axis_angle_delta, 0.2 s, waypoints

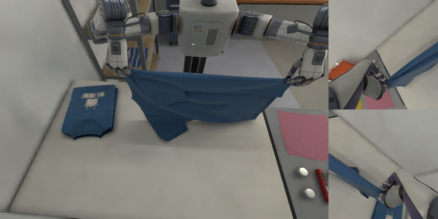R 482 -339 1171, -21 0 -98, 98 1 -21, 0, tips 15 32 124, 21 47 125, 5 46 125, -12 47 122, -28 49 109. L 482 296 1156, -21 0 -98, -98 0 21, 1, tips 15 -31 124, 21 -47 125, 3 -46 125, -12 -47 122, -28 -49 109. Base. Camera 950 -146 1641, -54 -6 -84, -8 100 -2

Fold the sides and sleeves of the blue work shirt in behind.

right position: 0.9 -0.1 1.1; rotation: -0.91 -0.37 -0.20 0.1; thumb: 0.5 3.9 -1.9; index: -0.3 -2.1 -1.1; middle: 0.0 -1.1 -0.6; little: 0.0 0.0 0.0
left position: 0.9 0.0 1.2; rotation: 0.07 -0.94 0.32 0.1; gripper: 0.0; thumb: 0.5 -3.8 -1.8; index: -0.3 2.1 -1.2; middle: 0.2 1.1 -0.6; ring: 0.0 0.0 0.0; little: 0.1 0.0 0.0
base: 0.0 0.0 0.0
